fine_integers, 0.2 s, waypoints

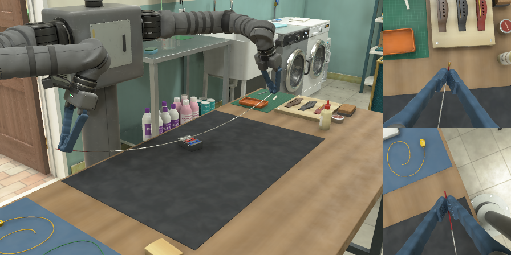R 337 -380 126, -9 -38 -92, -98 21 1, 0. L 511 468 125, 8 38 -92, 98 -20 0, 0. Camera 1205 -928 582, -58 72 -38, 78 63 1
33697,-37964,12568,17688,-21781,3524,0,51146,46790,12535,-22119,-18028,-4466,0

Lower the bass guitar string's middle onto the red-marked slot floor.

33603,-37933,11743,17686,-21780,3523,0,51145,46791,11712,-22116,-18029,-4464,31
